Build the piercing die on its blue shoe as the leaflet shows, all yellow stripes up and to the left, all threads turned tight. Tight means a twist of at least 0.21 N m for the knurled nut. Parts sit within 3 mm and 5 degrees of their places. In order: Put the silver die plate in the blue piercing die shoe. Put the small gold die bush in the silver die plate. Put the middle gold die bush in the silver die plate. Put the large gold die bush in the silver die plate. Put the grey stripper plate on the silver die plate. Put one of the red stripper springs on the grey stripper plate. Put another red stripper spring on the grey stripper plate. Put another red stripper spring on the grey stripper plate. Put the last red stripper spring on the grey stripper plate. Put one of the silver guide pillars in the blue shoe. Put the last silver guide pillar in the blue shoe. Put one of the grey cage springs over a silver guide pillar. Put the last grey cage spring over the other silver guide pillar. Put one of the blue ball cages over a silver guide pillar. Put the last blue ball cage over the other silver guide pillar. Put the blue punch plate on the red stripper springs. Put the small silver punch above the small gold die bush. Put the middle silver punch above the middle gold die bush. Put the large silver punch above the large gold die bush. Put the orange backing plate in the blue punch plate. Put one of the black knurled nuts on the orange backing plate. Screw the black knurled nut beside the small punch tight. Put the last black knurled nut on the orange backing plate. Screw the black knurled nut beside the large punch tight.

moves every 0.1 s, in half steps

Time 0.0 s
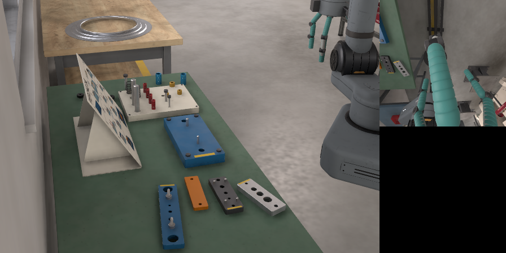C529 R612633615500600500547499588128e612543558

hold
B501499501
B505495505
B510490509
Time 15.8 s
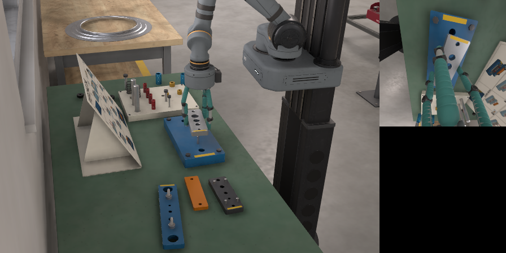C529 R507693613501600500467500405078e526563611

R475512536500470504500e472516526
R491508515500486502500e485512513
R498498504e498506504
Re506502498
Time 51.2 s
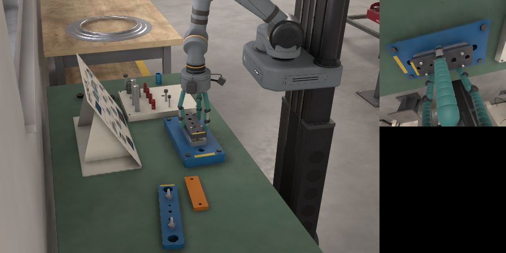C529 R505698616501600500428500569079e521568615

R500504500e502512502
R500504500e502512500
R500500500e500510500
R500500500e496506500
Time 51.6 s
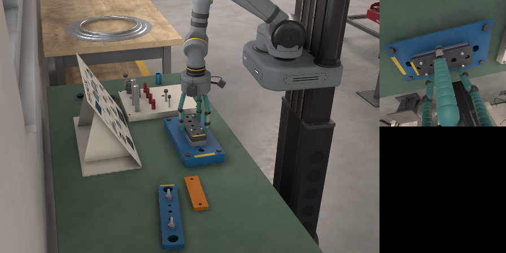C529 R505700616500600500428500569079e520570615

R500498500e498504500
Re504500502
hold
hold
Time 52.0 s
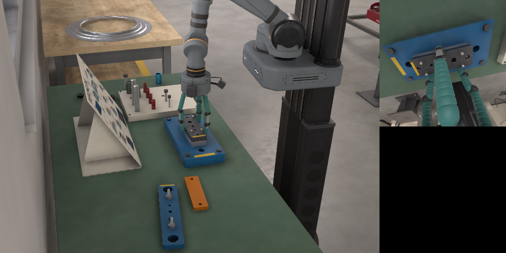C529 R505701616500600500428500569079e520570615

R500500500498500500517
hold
hold
R502500500500500500500
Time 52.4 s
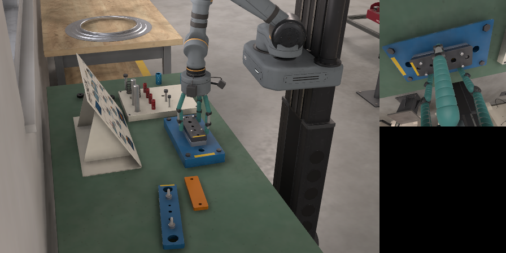C529 R505701616500600499428500569094e520570616

hold
hold
R500498498
R500484500
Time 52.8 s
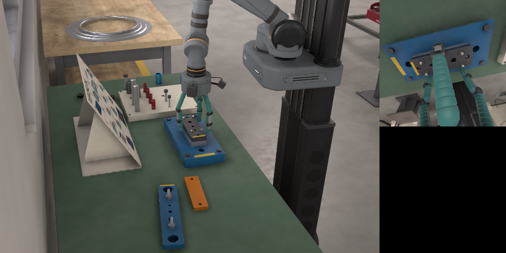C529 R505701616500600500427500569096e520570615

R498466504
R487452519
R471448540500500500460
R452462563500500500460
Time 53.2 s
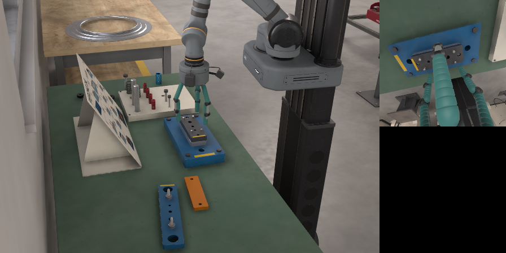C529 R502691620499600500428500569095e524563618

R439482578500500498460e473502548
R434496586500500498460e462514554
R434500588500500500460e458518555
R434500588500500502460
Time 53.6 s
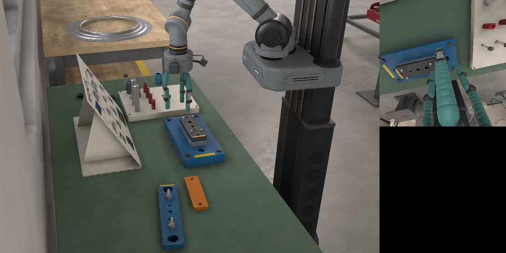C529 R489689639500600499427501569065e516564630

R436500586500500500461
R434500586
R434502586502502502500
R436504586
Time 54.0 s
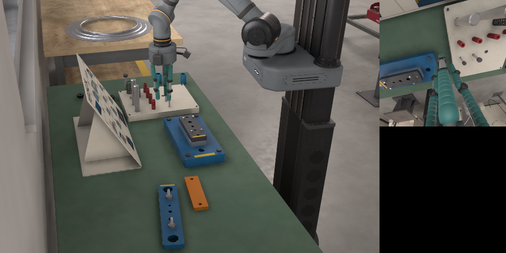C529 R474689658501600499428501569029e506569642

R443508578
R458514555
R476518532
R491512513
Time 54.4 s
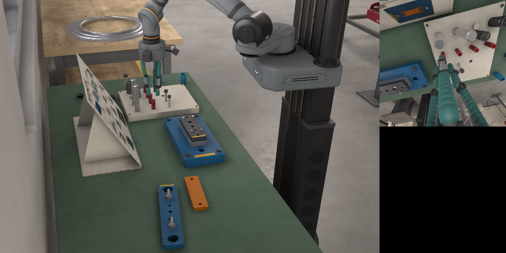C529 R465692671501600499428501569026e499574651

hold
R500500500
hold
R500502500
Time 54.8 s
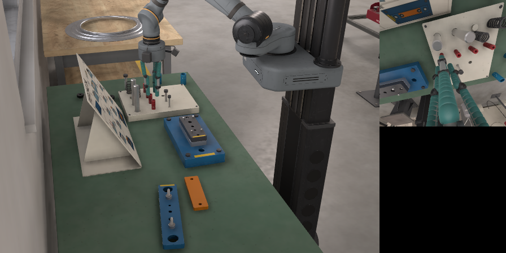C529 R465692671500600500428500569026e499575651

R500512498
R500522498
R498534498
R498542500
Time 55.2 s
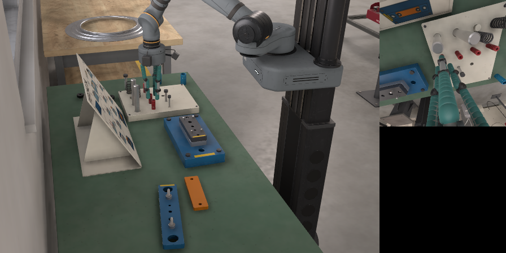C529 R465697671500600500428500569026e497578652

R500540500
R500528500500500500485
R500516500
hold
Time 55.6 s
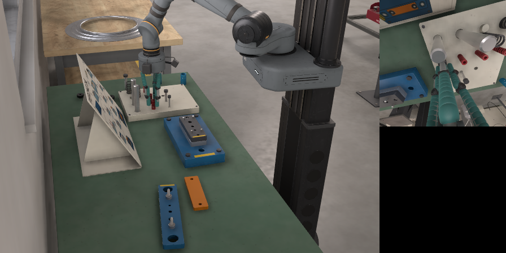C529 R465704671500600500428500569021e494583653

R500502500
hold
hold
R500500500500500500495
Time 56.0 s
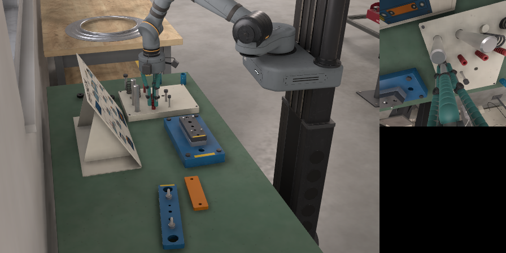C529 R464704671500600500428500569015e494583653

hold
hold
R500490500e508496495
R500476500
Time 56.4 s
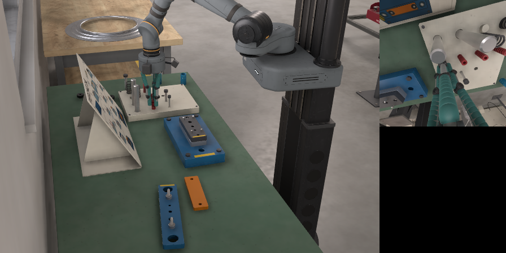C529 R464703671500600500428500569015e495582653

R502450498
R506432494
R518428475
R533438450
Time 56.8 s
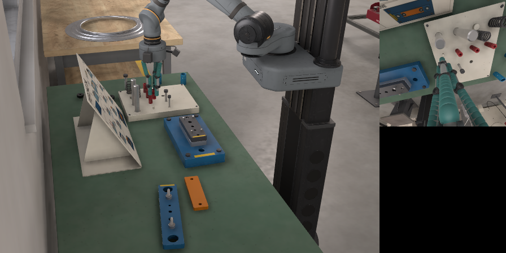C529 R466690669499600500428500569015e501573649

R549460429
R558480418
R560494414
R562498414
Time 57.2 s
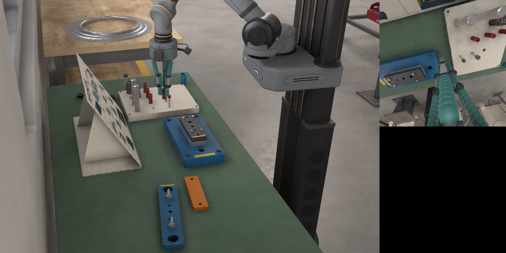C529 R478684651499600500428499569015e511564637

R562498414
R562498412
R562498412
R560498414
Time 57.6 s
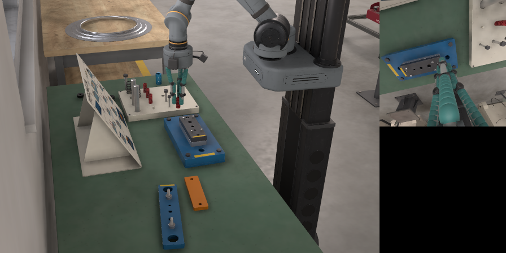C529 R491684632499600500428499569015e521560625

R560498414
R562498414
R560502416
R555508422e543502451
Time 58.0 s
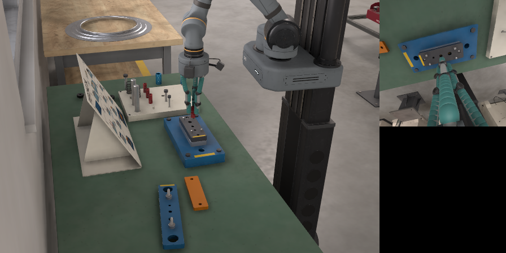C529 R504684613500600500428500569015e531557613

R540514443e529510464
R522516467e505512480
R507512488e499506492
hold
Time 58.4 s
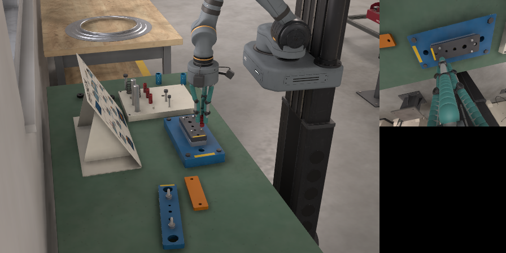C529 R510687605500600500428500569015e534559607

hold
hold
hold
R500504500
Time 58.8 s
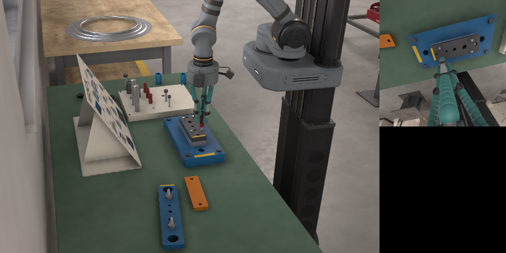C529 R510687605500600500428500569015e534559608

R500508500
R500510500
R500510500
R500510500
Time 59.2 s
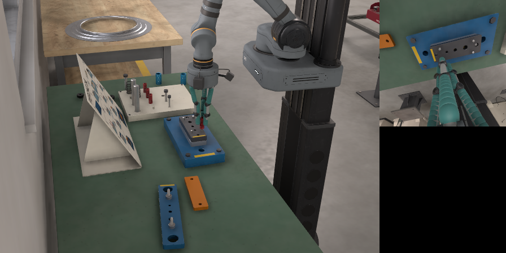C529 R510689605500600500428500569015e533561607

R500508500
R500508500
R500510500
R500510500
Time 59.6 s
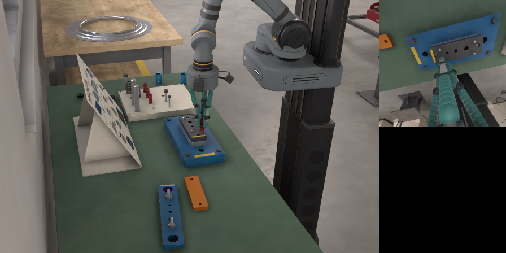C529 R510691605500600500428500569015e531562607

R500508500
hold
R500502500
hold
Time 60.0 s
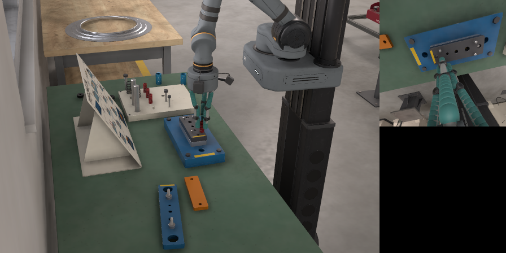C529 R510692605500600499428500569015e530563607

hold
R500500500500500500510
hold
hold
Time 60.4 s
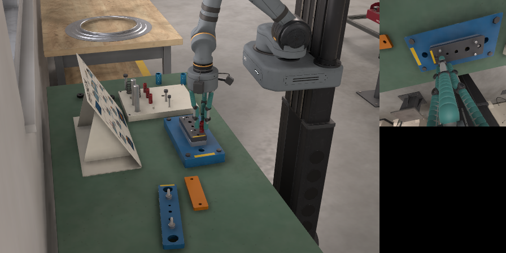C529 R510692605500600499428500569024e530563607

hold
R500496500
R500482500
R500466502
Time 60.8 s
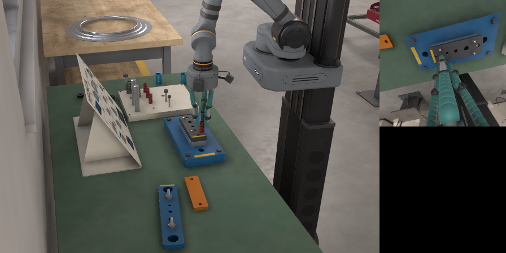C529 R510691605500600499428500569025e531562607

R496450506
R489444515
R473456542
R455476571
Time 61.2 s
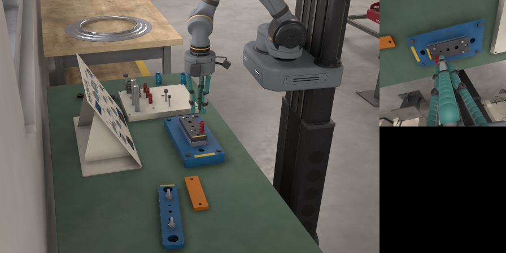C529 R506679611499600500428500569025e537555611

R442492588
R440500592
R442502592
R442504592e454518555
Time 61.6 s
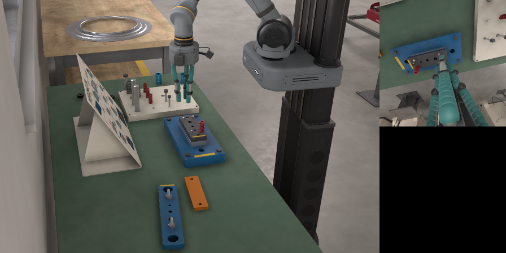C529 R494679631500600499428501569025e527556622

R442504592e454522553
R442504592e456520553
R440504592
R440504592
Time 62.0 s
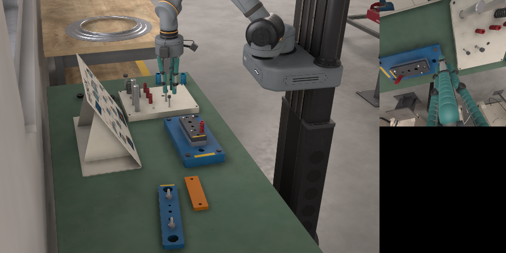C529 R481680652501600499428501569025e516561635

R442502592
R442502592
R442506590
R444512588
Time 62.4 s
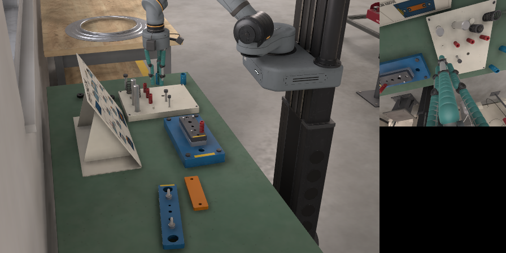C529 R468681672501600499428501569025e505566648

R449532579
R457550565
R475550538
R491540513
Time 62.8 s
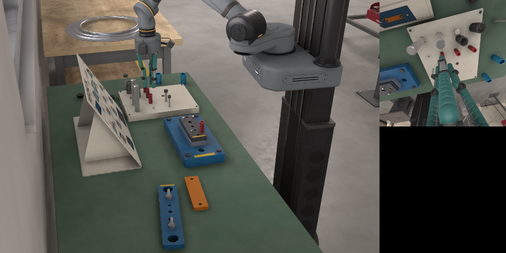C529 R461691684501600499428501569025e496576660

R498522500
hold
hold
hold
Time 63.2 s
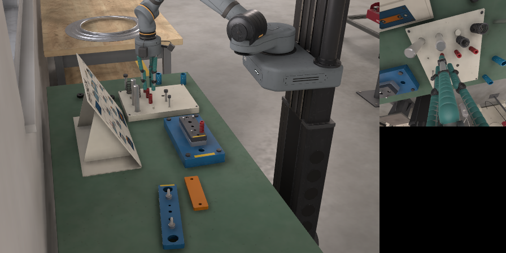C529 R461692684500600500428500569025e495578660

R500510500
R500524500e496522502
R500538500
R500544500
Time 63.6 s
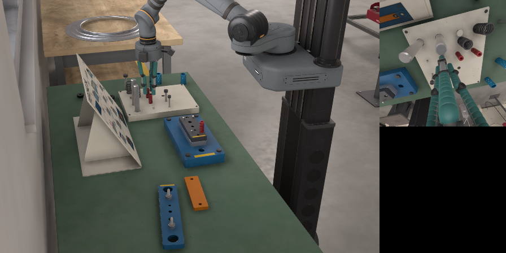C529 R461698684500600500428501569025e494582661

R500538500
R500528500500500502487
R500516500
hold
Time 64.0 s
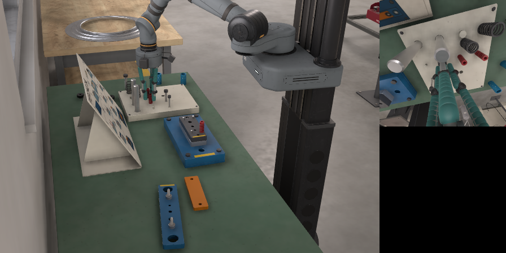C529 R461704684500600500428500569025e493586662

R500502500
hold
hold
hold
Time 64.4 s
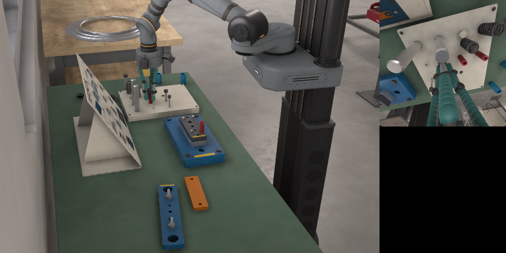C529 R461704684499600500428500569016e493586662

hold
R500500500500500500494
hold
hold
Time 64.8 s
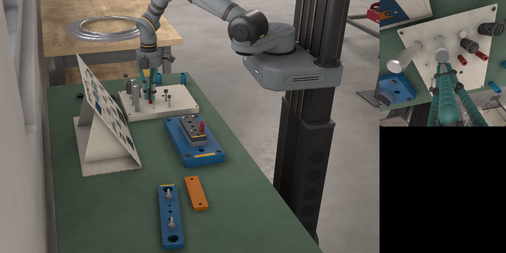C529 R461704684499600500428500569015e493586662

R500488500
R500474500
R500450498
R504430494
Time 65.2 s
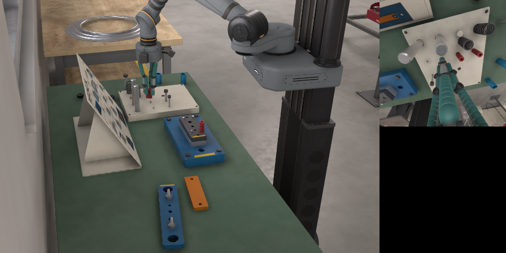C529 R460696684499600500428499569015e494582661

R520426475
R537436452
R553458431
R564480420
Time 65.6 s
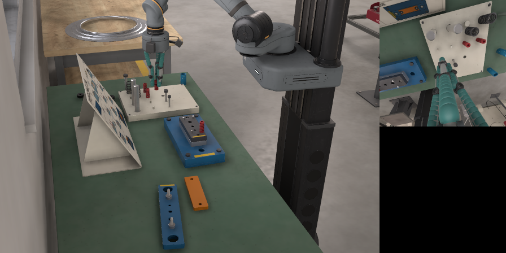C529 R469684672498600500428499569015e504569652

R568494416
R568500414
R568500414
R568500414e548484447
